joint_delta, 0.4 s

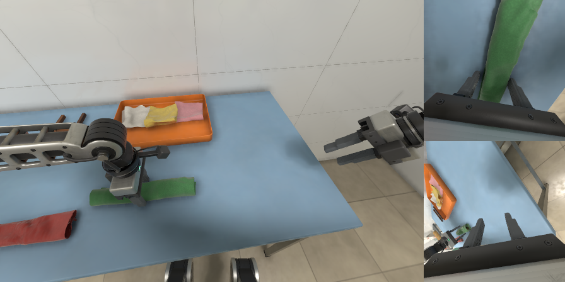R joints 108 93 -115 116 -66 61 -146, 364 -314 114, 19 54 -82, -28 -77 -57, 46. L joints 73 56 -94 130 -109 82 -6, 314 190 15, 0 0 -100, -99 -15 0, 62. Torso joints 353. Base. Head 0 49. Camera 118 0 443, 66 0 -75, 0 -100 0

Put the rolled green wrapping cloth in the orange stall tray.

L501498501495502500497494 B500500500 E500500
